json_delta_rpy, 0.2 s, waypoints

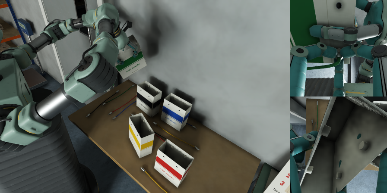R 561 -7 1336, 42 20 -89, -7 -97 -25, 71, tips 0 -44 146, 36 25 146, -31 30 145. L 516 37 1359, 4 -96 -27, 8 -26 96, 7, tips 0 12 131, 9 -6 132, -10 -5 132. Base. Camera 227 -730 1801, 40 62 -68, 87 -49 6

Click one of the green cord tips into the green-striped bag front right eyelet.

{"right": {"position": {"x": -1.4, "y": 5.8, "z": 2.4}, "rotation": {"roll": -0.6, "pitch": 0.1, "yaw": 0.3}, "grip": 0.39, "thumb": {"thumb_x": 0.0, "thumb_y": 7.7, "thumb_z": -1.3}, "index": {"index_x": -11.9, "index_y": -11.6, "index_z": -2.7}, "middle": {"middle_x": 6.6, "middle_y": -15.1, "middle_z": -1.9}}, "left": {"position": {"x": -0.6, "y": 7.0, "z": 0.6}, "rotation": {"roll": 0.1, "pitch": 0.1, "yaw": -0.2}, "grip": 0.06, "thumb": {"thumb_x": 0.0, "thumb_y": -16.8, "thumb_z": -12.0}, "index": {"index_x": -23.4, "index_y": 14.6, "index_z": -22.8}, "middle": {"middle_x": 24.5, "middle_y": 12.3, "middle_z": -22.2}}, "base": {"forward": 0.1, "left": -0.1, "turn_left": 0.0}}
